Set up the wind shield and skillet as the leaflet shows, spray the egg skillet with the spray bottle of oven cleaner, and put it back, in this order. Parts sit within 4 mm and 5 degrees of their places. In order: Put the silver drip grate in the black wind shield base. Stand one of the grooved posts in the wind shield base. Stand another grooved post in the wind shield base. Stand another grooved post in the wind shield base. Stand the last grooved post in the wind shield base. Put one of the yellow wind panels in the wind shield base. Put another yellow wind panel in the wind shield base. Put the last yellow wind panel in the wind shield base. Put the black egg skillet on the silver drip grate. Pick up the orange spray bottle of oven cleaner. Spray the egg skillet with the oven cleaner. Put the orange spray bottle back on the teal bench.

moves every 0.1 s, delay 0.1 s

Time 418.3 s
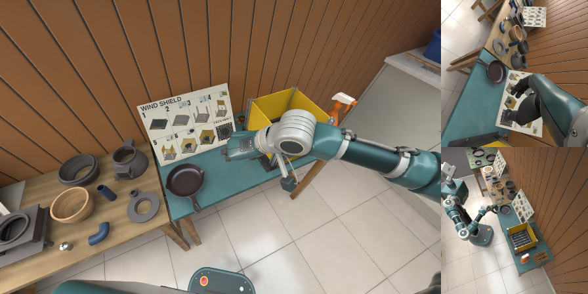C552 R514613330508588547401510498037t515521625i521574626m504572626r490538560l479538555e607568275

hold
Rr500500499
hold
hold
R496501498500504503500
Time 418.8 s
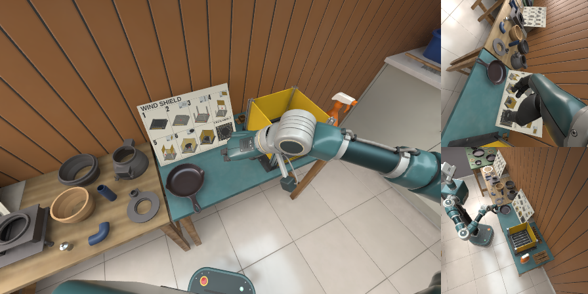C552 R514613330508588547401510498041t515520625i521580626m504572626r490538559l479538555e607568275

R494502498499508506500
R492503497499512508500
R490504497499515509500
R489505497499516511500
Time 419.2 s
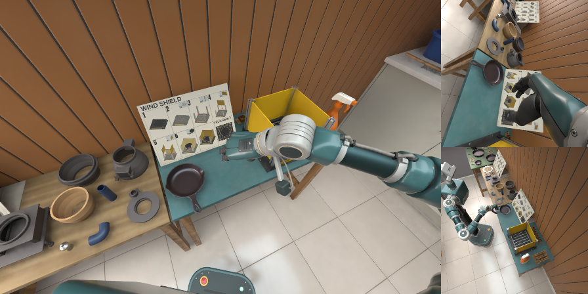C552 R512614329506589545401501511041t515520625i521580626m504572626r490538559l479538555e607572273

R489505497499516511500
R490505496499517511500
R490505496499517511500
R490505497499516511500
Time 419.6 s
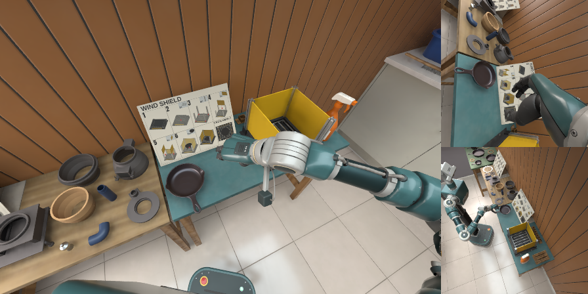C552 R508616328502591542407486535041t515520625i521580626m504572626r490538559l479538555e605581270

R490506497499516510500
R490506497499516510500
R490506497499517510500
R490506497499517511500
